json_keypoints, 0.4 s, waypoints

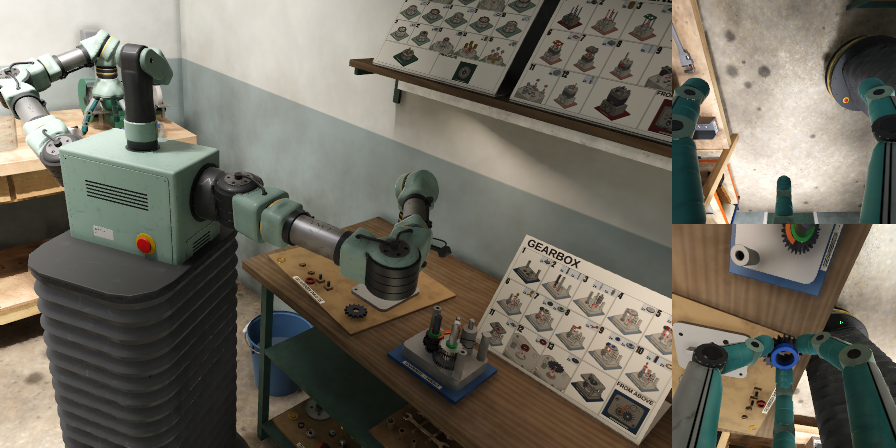R 220 -552 174, 0 0 -100, -72 70 0, 25, tips 0 -20 146, 18 11 146, -18 11 146. L 460 449 321, 0 0 -100, 0 -100 0, 142, tips 0 82 147, 71 -41 147, -71 -41 147. Base. Camera -868 -699 842, 86 25 -44, 32 -94 9
{"right": {"points": [219.7, -552.7, 293.7, 235.7, -568.1, 173.6, 203.4, -536.7, 173.7], "thumb": [0.0, -19.8, 146.2], "index": [18.1, 10.7, 146.0], "middle": [-17.9, 10.5, 145.8]}, "left": {"points": [460.0, 449.6, 440.7, 459.8, 368.4, 320.7, 459.8, 530.5, 320.6], "thumb": [0.0, 82.0, 146.6], "index": [71.1, -41.0, 146.5], "middle": [-71.1, -41.0, 146.5]}, "base": [0.0, 0.0, 0.000]}

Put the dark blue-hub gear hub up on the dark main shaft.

{"right": {"points": [173.1, -657.3, 311.2, 185.9, -665.5, 191.2, 159.8, -649.9, 191.2], "thumb": [0.0, -6.9, 140.8], "index": [3.1, 1.2, 138.5], "middle": [-3.0, 1.2, 138.3]}, "left": {"points": [460.3, 449.2, 440.6, 460.1, 368.0, 320.7, 460.1, 530.1, 320.6]}}
